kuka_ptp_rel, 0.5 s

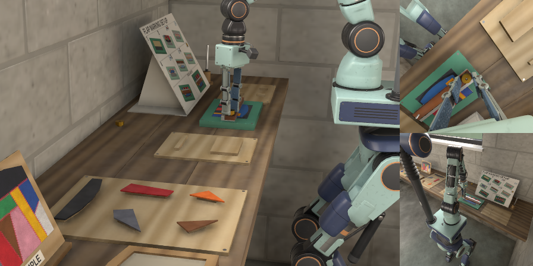R joints -9 18 13 123 -6 40 -127, 397 139 61, 0 0 -100, 44 90 0, 33. Torso joints 333. Base. Camera 213 1910 525, 15 -94 -30, -99 -16 2

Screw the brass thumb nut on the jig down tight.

PTP_REL {A1 11.88, A2 1.42, A3 13.64, A4 0.12, A5 -7.18, A6 0.65, A7 -41.55}
